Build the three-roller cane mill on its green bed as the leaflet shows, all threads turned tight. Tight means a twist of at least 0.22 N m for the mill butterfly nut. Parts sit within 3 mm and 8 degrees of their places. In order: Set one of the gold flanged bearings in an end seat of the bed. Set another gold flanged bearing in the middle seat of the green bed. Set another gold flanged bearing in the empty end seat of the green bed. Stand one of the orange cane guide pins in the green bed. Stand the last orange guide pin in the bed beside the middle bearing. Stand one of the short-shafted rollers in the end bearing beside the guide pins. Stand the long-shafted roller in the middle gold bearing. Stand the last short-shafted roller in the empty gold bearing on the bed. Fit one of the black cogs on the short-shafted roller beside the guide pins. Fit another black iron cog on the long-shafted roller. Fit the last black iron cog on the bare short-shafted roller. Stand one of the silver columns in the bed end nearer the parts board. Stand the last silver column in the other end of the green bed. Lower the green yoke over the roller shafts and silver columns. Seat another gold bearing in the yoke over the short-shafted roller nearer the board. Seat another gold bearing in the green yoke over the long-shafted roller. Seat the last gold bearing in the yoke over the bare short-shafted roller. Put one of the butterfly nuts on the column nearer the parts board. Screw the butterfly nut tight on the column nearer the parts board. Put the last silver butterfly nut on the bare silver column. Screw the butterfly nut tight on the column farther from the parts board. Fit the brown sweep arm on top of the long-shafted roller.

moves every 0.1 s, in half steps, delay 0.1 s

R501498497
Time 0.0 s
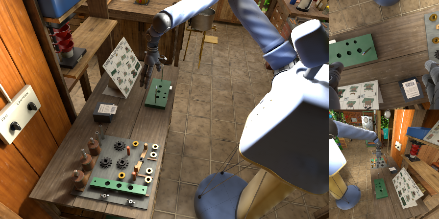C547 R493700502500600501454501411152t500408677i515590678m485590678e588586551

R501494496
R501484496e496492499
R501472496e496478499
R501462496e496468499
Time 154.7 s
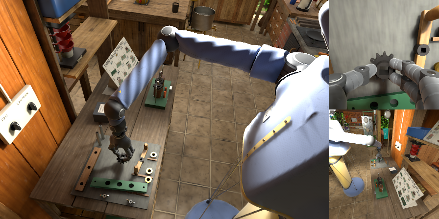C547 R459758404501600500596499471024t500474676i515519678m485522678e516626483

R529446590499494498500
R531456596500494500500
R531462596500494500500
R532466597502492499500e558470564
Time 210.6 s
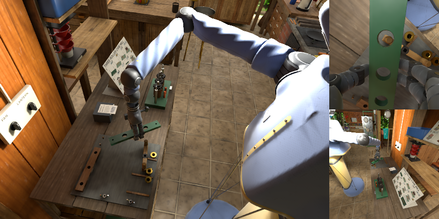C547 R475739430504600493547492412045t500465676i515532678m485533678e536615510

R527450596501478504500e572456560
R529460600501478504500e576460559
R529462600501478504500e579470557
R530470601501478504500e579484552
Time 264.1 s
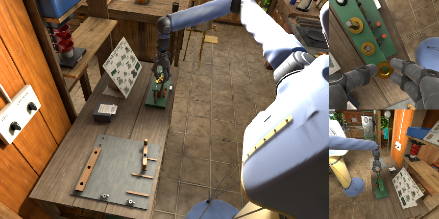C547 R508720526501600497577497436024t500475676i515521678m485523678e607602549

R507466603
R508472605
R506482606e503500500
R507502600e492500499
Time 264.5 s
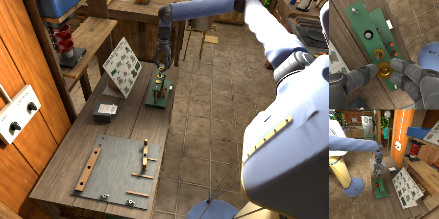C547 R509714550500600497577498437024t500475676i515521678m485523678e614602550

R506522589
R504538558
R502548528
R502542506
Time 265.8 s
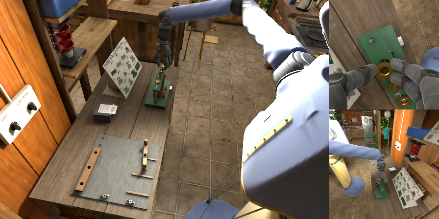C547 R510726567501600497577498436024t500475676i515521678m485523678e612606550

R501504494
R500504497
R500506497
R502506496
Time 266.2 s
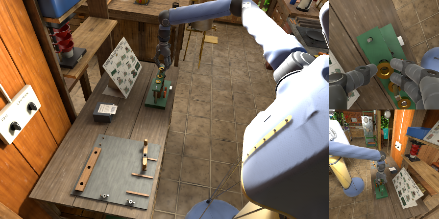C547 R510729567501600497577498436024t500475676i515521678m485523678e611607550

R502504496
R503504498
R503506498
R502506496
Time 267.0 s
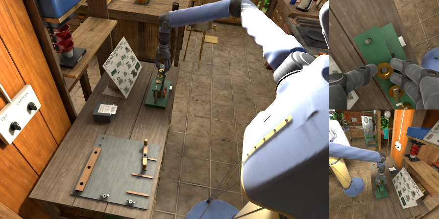C547 R510733567501600497577498436024t500475676i515521678m485523678e611608550

hold
Rt500516494i500488496m500486496
Rt500506499i500496499m500495499
Rt500499500i500501500m500501500
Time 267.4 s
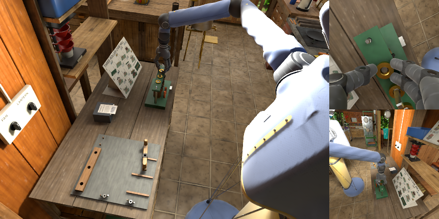C547 R510733567501600497577498436024t500475676i515521678m485523678e611608550

Rt500498500i500502500m500502500
Rt500497499i500503499m500503499
Rt500496500i500504500m500504500
Rt500497500i500506500m500504500
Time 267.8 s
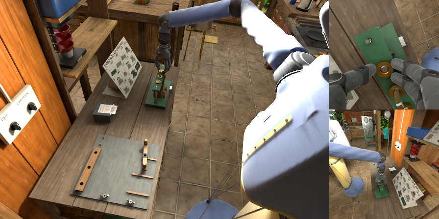C547 R510733567501600497577498436029t500473676i515523678m485525678e611608550

hold
R502494496
R502484496
R502472496e500492500
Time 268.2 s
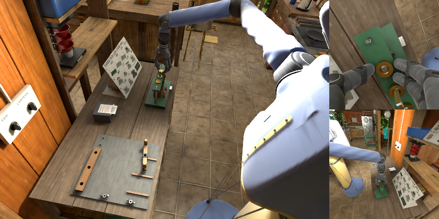C547 R510732567501600497577498436036t500470676i515529678m485529678e611608550

R502462496e502484499
R502458496
R500462497500502500500
R499472498
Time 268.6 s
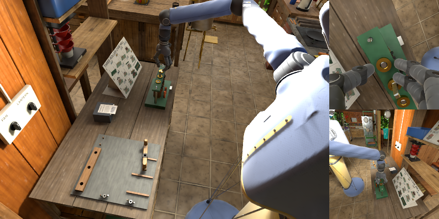C547 R510726566500600498577498436037t500470676i515529678m485529678e612605550

R502486499500500500500
hold
hold
hold
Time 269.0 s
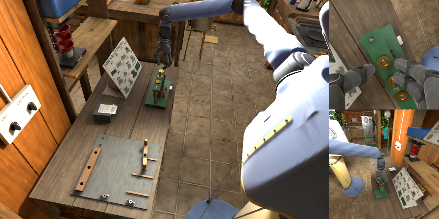C547 R510723567500600497577498436037t500470676i515529678m485529678e613604550

Rt500497501i500503501m500503500
Rt500482505i500518504m500518504
Rt500464506i500540505m500536505
Rt500450501i500547501m500551500
Rt500459496i500542495m500539496
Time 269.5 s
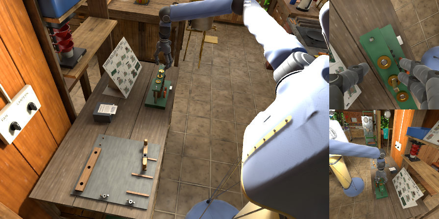C547 R510723567500600497577498436091t500443683i515557684m485556684e613604550

Rt500477495i500525494m500526494
Rt500487496
hold
hold
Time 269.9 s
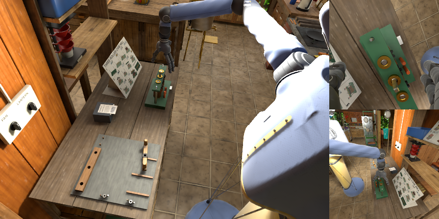C547 R510723567500600497577498436152t500410678i515589678m485589678e613604550

R498490484500502500500t500509500i500491500m500491500
R494486470500504500500t500514500i500487500m500488500
R485490447500506500500i500488500m500488500
R479500429500508500500t500508499i500489500m500489500
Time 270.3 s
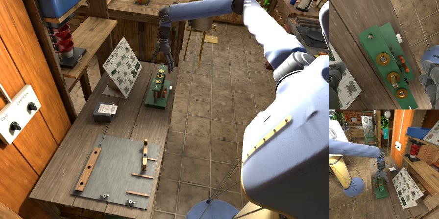C547 R509721564500600497576498435143t500416678i515581678m485581678e613604550

R477510416500508500500t500507500i500488500m500489500e469502495
R474512411499510498500t500507500i500488500m500489500
R474512411499510498500t500507500i500488500m500489500
R475516412498510501500t500507500i500488500m500489500
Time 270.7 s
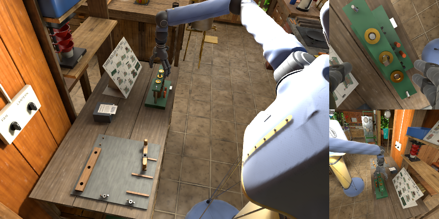C547 R504723547500600498571498430119t500426677i515566678m485568678e607604549

R476516411498510501500t500508500i500488500m500488500e461506491
R476512411498510501500t500508500i500488500m500488500
R474512411500510500500t500509499i500488495m500488498
R474514411499512498500t500509500i500488490m500488493
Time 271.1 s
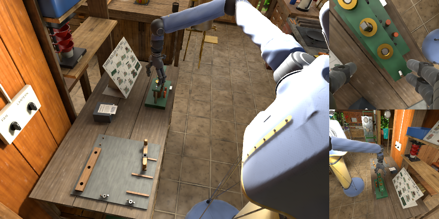C547 R498727528500600498566498425095t500435677i515552678m485554678e599605547

R472514409497510500500t500510500i500487483m500488487
R475514412498510501500t500510500i500489487m500488485e452510485
R475516412500510500500t500510496i500489492m500489489e448512483
R474514411500510500500t500512490i500490498m500490495e442510477
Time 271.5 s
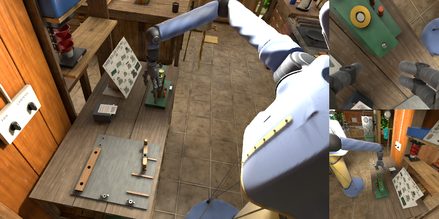C547 R492731510500600497559498419065t500447677i515534662m485536665e588607544

R475516410497510500500t500512485i500488500m500491499
R475512412497510500500t500512486i500495500m500493499
R476514414500510500500t500510492i500495500m500494500
R474514411500510500500t500507497m500495500e439518470
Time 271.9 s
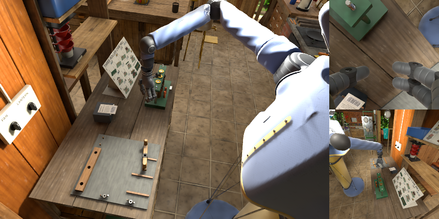C547 R485735491500600497553497415038t500464662i515522660m485525660e576609538

R475516410498510501500t500506499m500496500e440512467
R474514411498510501500t500505500e441514466
R475514412500510500500t500507500
R475516412500512500500
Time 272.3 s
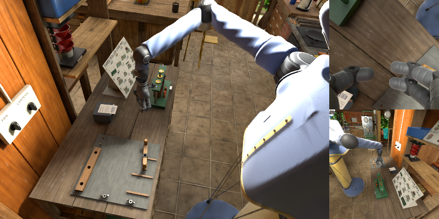C547 R479739472500600497546497411025t500472659i515520660m485520660e562612531

R474514411498512501500t500501500i500499500
R475514412497510500500t500501499i500498499m500498499
R475514412500510500500t500502500i500499500m500499500e439516452
R474514411500510500500t500502499i500499499m500499499
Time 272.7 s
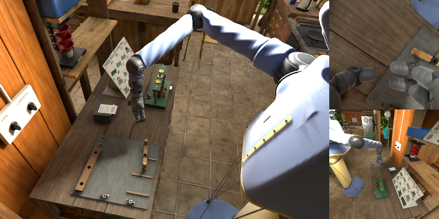C547 R473743453500600497538497408020t500476659i515519660m485519660e549617522

R474514411500510500500t500502500i500501500m500501500
R474516411500510500500
R474516411500510500500
R476516411498510501500e447522442
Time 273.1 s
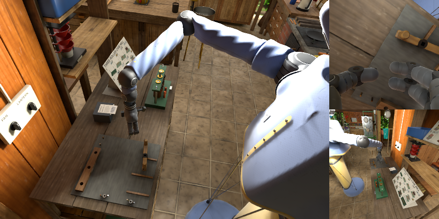C547 R467747434500600497531497405018t500479658i515519660m485519660e536621510

R475514412498510501500
R475512412500510500500
R474512411500510500500
R474516411500510500500
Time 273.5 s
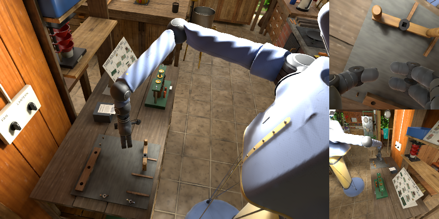C547 R461751416500600497523497403018t500479658i515519660m485519660e524625496

R475516412500510500500e461526435
R475514412500510503500e461522432
R475516412500510503500e462520429
R475516412500510500500
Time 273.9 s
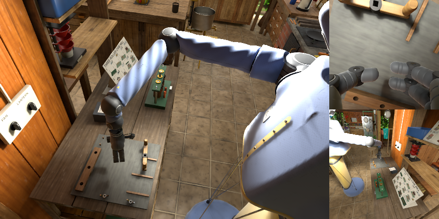C547 R455755397500600496515496401018t500479658i515519660m485519660e515630481

R474514411500512500500
R474514411500512500500
R475518412500510500500
R475516412500510503500
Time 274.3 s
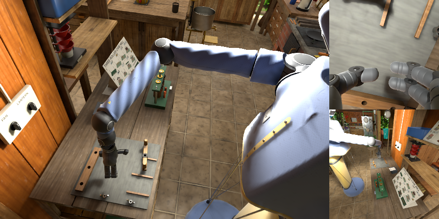C547 R448759375501600496506496400018t500479658i515519660m485519660e505637459

R476516414500510503500e478520420
R475520417501510502500
R480524431501508502500
R487530450498506501500
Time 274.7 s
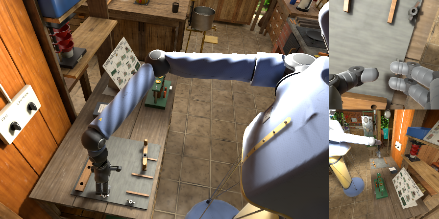C547 R443763359500600496499496400018t500479658i515519660m485519660e502640445

R494528477498504501500
R501524494
R503512500
hold
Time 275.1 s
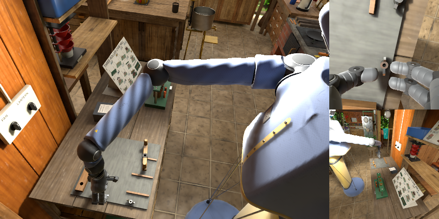C547 R441769353500600496496496400018t500479658i515519660m485519660e501645438

hold
hold
hold
hold
R502500499
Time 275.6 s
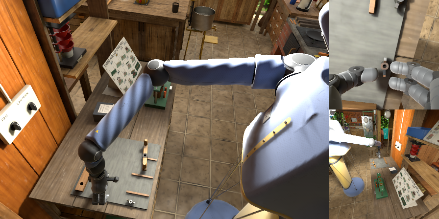C547 R441770353500600496496496400018t500479658i515519660m485519660e501646438

hold
R502498499
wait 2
R504510499500498500500
R506522498500496500500
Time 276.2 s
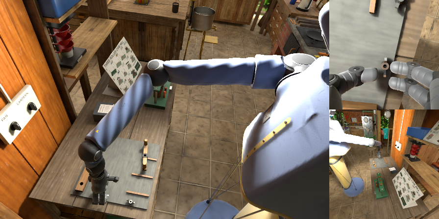C547 R441770353500600496496496400018t500479658i515519660m485519660e501647438

R505528497
R502528496
R502522496
R502514496
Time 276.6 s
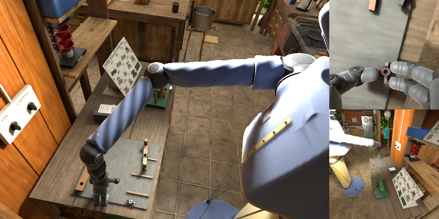C547 R442776353500600496498496400018t500479658i515519660m485519660e502650437

R502506499
hold
hold
hold
